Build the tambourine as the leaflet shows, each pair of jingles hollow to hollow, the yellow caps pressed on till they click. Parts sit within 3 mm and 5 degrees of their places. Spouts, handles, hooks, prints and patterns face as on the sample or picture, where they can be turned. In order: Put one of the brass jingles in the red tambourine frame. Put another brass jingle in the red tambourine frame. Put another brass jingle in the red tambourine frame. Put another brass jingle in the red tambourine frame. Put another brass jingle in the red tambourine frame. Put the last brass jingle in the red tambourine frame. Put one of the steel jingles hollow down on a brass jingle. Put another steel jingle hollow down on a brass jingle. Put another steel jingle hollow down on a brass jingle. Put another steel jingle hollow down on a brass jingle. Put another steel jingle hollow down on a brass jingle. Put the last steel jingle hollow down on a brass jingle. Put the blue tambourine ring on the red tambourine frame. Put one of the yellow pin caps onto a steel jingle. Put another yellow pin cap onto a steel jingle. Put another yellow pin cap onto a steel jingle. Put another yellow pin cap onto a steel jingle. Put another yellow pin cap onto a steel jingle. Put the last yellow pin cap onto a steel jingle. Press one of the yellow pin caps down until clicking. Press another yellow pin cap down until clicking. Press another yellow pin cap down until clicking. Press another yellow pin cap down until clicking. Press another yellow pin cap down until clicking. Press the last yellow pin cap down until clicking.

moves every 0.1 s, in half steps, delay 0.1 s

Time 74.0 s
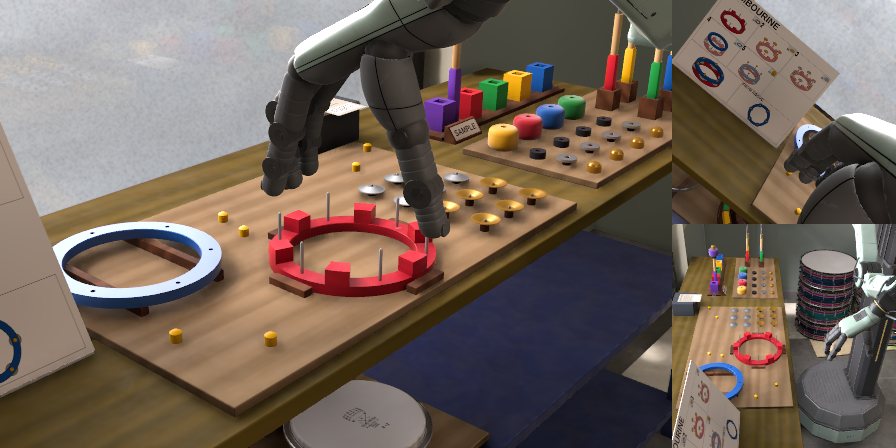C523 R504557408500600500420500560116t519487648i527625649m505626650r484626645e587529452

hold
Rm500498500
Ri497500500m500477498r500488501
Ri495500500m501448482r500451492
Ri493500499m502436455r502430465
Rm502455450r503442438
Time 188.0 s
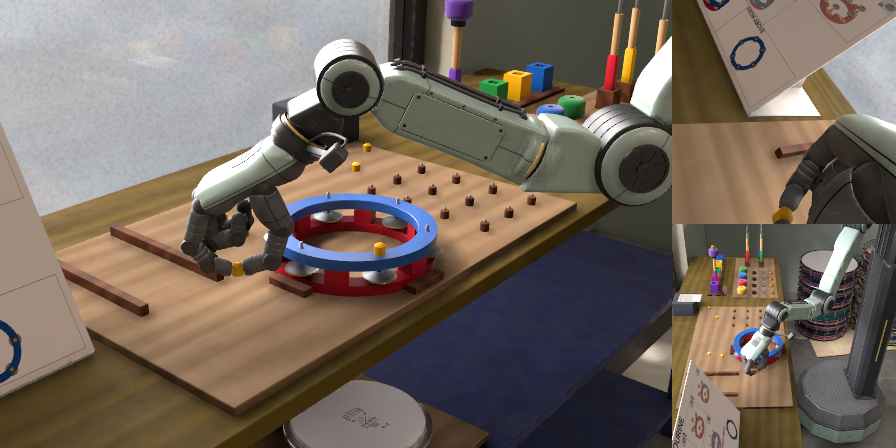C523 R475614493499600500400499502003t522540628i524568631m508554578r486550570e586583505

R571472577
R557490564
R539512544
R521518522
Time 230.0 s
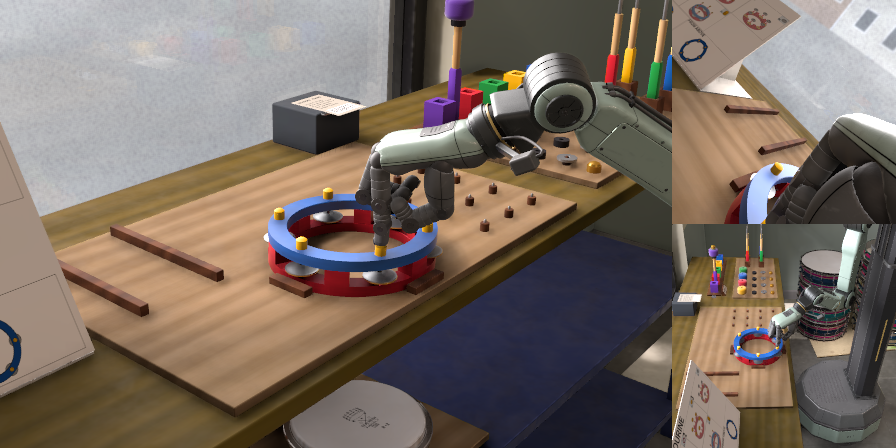C523 R516608505470595507407469522000t527552597i523557649m508552589r487548580e639600511

R502542500
Ri500501500
hold
hold
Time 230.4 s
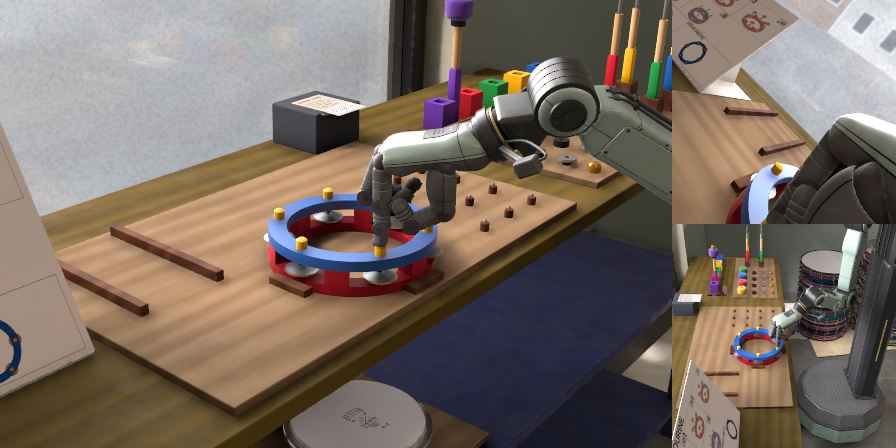C523 R516609505469595507408468522000t527553597i523558649m508552589r487548580e640600511

Ri500502501
hold
Ri500501500
hold
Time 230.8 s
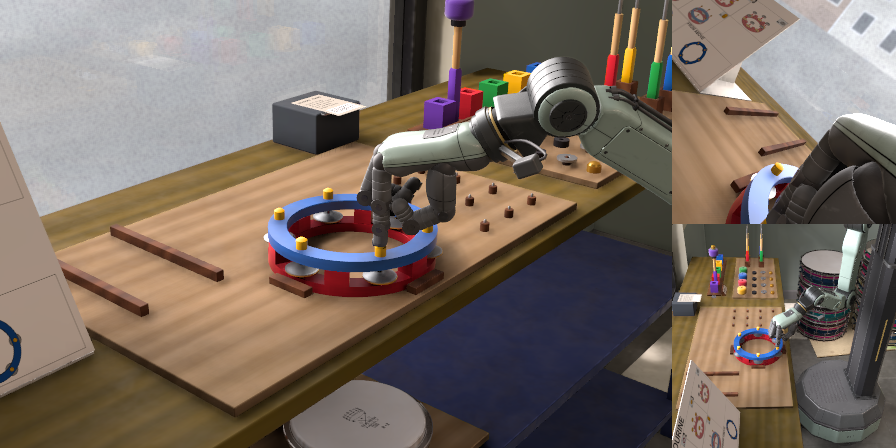C523 R516608505469595507408468522000t527553597i523559649m508552589r487548580e640600511

hold
hold
Ri499502501
R500540502
R500526502i500501500
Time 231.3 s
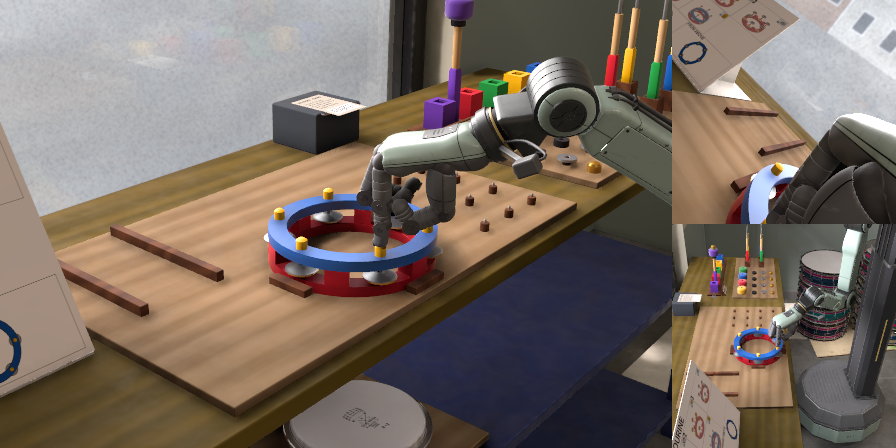C523 R516608505469595507408468522000t527553597i523558649m508552589r487548580e640600511

R500502502
R502468498i500499500
R507430489i500501500
R521416470i500501500
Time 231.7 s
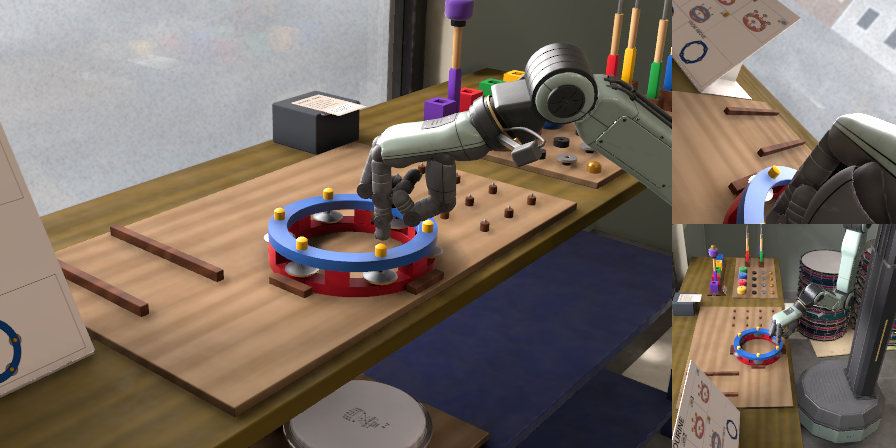C523 R517604504472596507407471522000t527553597i523558649m508552589r487548580e638600511

R536430446
R538452439i500498499
R532472446i500497499
R522486465
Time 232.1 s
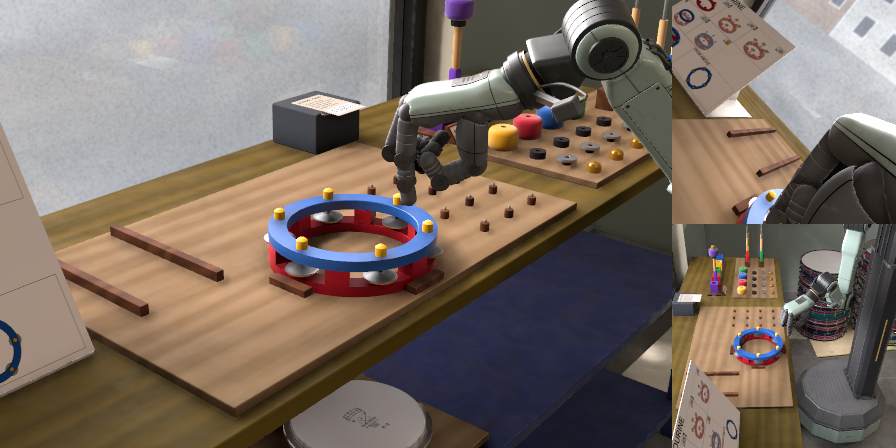C523 R524590493471595507407470522000t527553597i523557648m508552589r487548580e633599508

R511496487i500498500
Ri500499500
Ri500502501
hold
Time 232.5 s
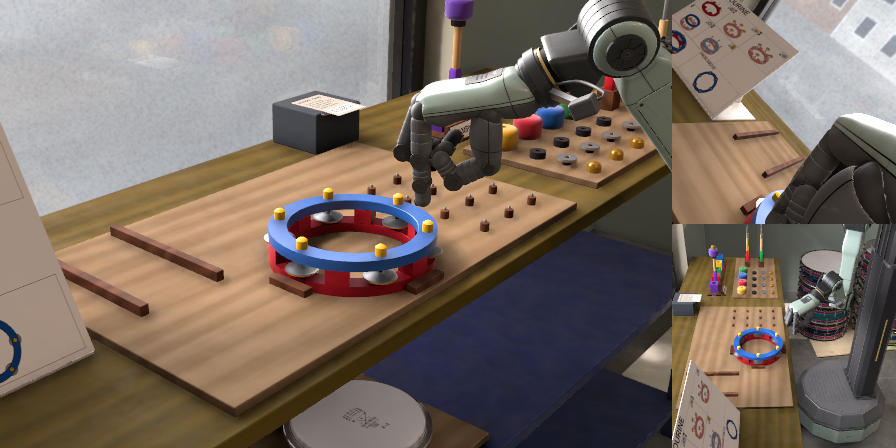C523 R526589490471596507407471522000t527553596i523556648m508552589r487548580e633599508

Rt500500503i499505501m500500501
Rt499497522i499520505m499502516r500499507
R500500500t496476546i497544504m498517541r499500530
Rt494449547i500557500m497552554r497532559
Rt494440527i505548496m498561540r498566557
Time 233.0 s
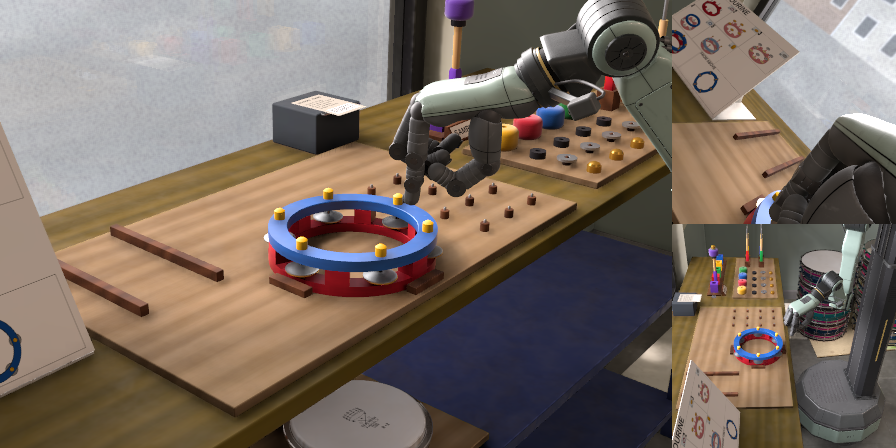C523 R526589490472596507407471522000t526549621i522576653m507555610r486546591e632599508

Rt497461507i505527496m500548517r498574530
Rt499482498i504513497m500525502r500548505
Rt499493498m500514500
hold
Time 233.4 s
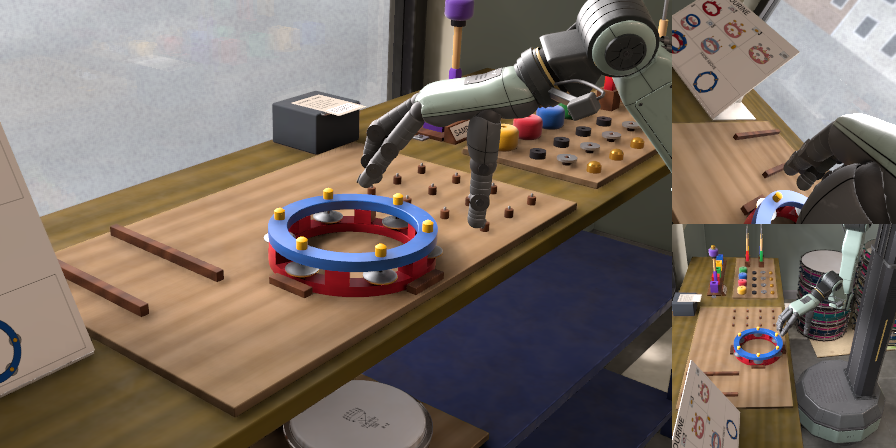C523 R526589490472596507407471522110t520491649i526623650m505618650r484621647e632599508

Rr500502499
hold
hold
hold
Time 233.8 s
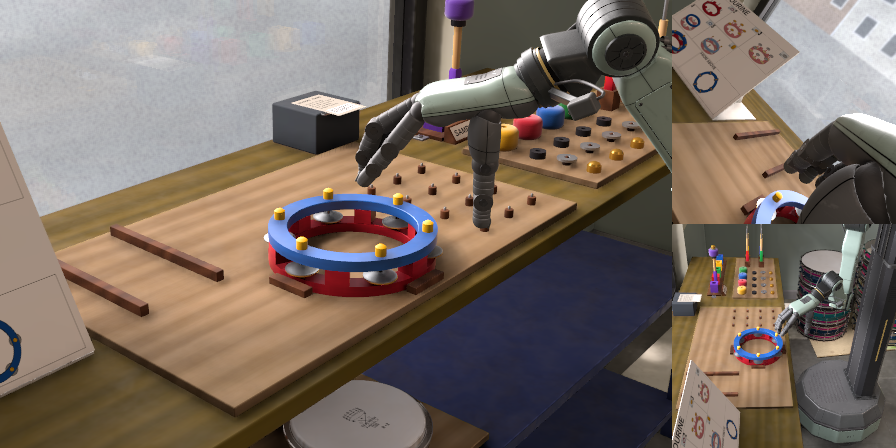C523 R526589490472596507407471522116t519487647i527624650m505626650r484626645e632599508

hold
hold
hold
hold
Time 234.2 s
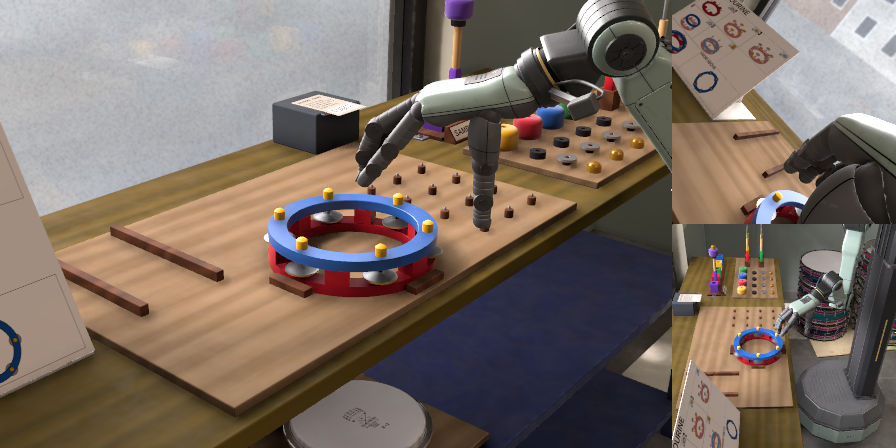C523 R526589490472596507407471522116t519487647i527624650m505626650r484627645e632599508

hold
hold
hold
hold
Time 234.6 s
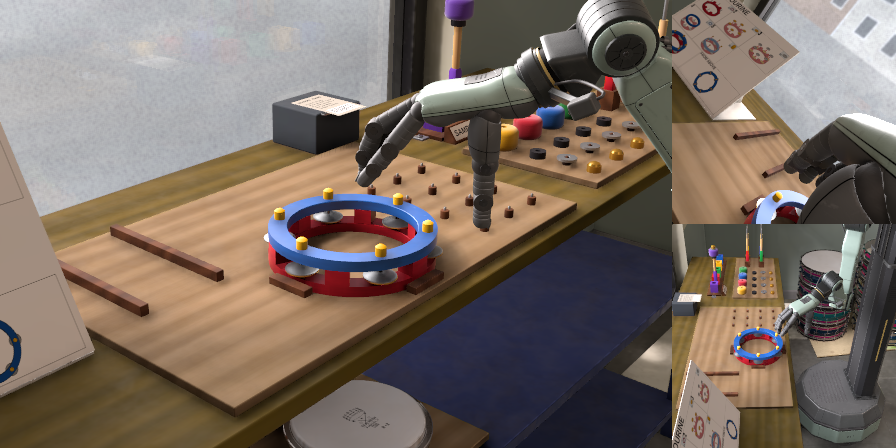C523 R526589490472596507407471522116t519487647i527624650m505626650r484627645e632599508

done
